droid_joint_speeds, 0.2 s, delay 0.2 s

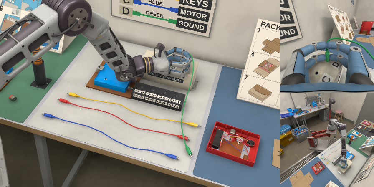R joints 68 65 85 32 -64 75, 491 -828 111, -12 -99 0, -99 12 -1, 0, tips 18 -7 130, 18 6 130, -18 11 129, -18 -12 130. Torso joints 394. Base. Camera -468 -190 945, 68 -31 -67, -37 -93 6

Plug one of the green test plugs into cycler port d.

[0.00, -0.03, 0.02, 0.01, 0.01, -0.01, 1.00, 0.000, 0.000, 0.000, 0.000, 0.000, 0.000, 0.000, 0.000, 0.000, 0.000, 0.000, 0.000, 0.000, 0.000, 0.000, 0.00]
